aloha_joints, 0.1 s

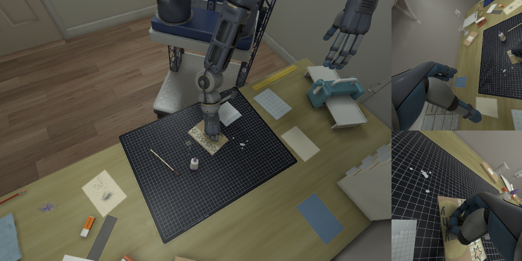R joints -56 59 -29 112 -24 -26 60, 651 163 4, -3 12 -99, 96 27 0, 0, tips 15 31 90, 16 43 91, 5 36 59, -8 35 52. L joints 47 0 -1 119 42 42 -75, 532 373 355, 0 0 -100, -100 0 0, 81, tips 13 10 103, 18 -89 104, 3 -89 105, -11 -90 102. Torso joints 413. Camera 1008 152 666, -47 -9 -88, -26 97 5
[0.815, 0.005, -0.024, 2.073, 0.727, 0.738, -1.308, 1.00, 0.013, 0.010, 0.103, 0.018, -0.089, 0.104, 0.003, -0.089, 0.105, -0.011, -0.090, 0.102, -0.983, 1.025, -0.502, 1.954, -0.419, -0.454, 1.049, 0.00, 0.015, 0.031, 0.090, 0.016, 0.043, 0.091, 0.005, 0.036, 0.059, -0.008, 0.035, 0.052, 0.413]

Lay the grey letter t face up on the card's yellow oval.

[0.815, 0.006, -0.024, 2.073, 0.727, 0.738, -1.308, 1.00, 0.013, 0.010, 0.103, 0.018, -0.089, 0.104, 0.003, -0.089, 0.105, -0.011, -0.090, 0.102, -0.983, 1.025, -0.503, 1.954, -0.420, -0.454, 1.049, 0.00, 0.015, 0.031, 0.089, 0.016, 0.043, 0.091, 0.005, 0.036, 0.059, -0.008, 0.035, 0.052, 0.413]
